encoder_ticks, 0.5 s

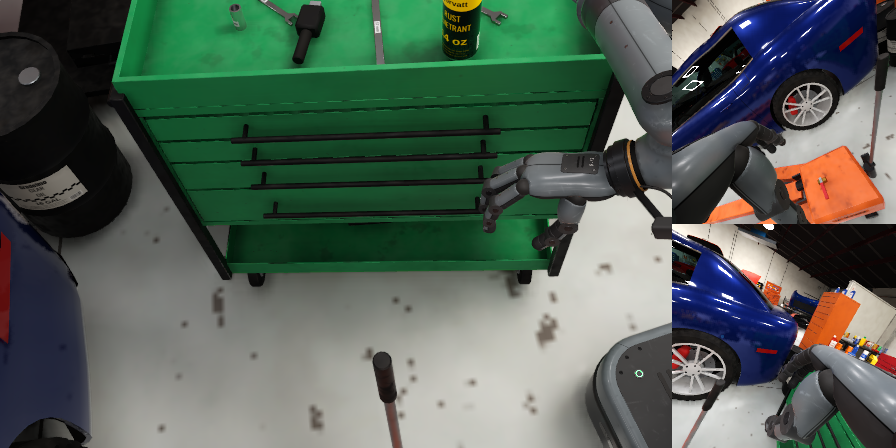R joints 65 72 -35 132 -133 107 -82, 510 -161 1104, 42 5 -91, 74 -59 31, 49, tips 17 15 124, 27 80 125, 6 82 124, -16 84 121. L joints 30 52 -13 126 44 -98 44, 557 241 1024, 0 0 -100, -100 0 0, 96, tips 17 13 122, 29 -106 123, 6 -107 125, -18 -107 121. Torso joints 609. Camera 753 206 1907, -3 -49 -87, -95 28 -12
2789,2864,1653,3544,537,3260,1120,49,17,15,124,27,80,125,6,82,124,-16,84,121,2387,2645,1895,3487,2553,936,2546,96,17,13,122,29,-106,123,6,-107,125,-18,-107,121,609

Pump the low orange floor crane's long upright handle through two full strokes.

2925,2763,1375,3520,340,3310,1466,56,17,10,124,27,83,125,6,84,125,-16,83,121,2388,2645,1896,3487,2555,935,2546,96,17,13,122,29,-106,123,6,-107,125,-18,-107,121,608
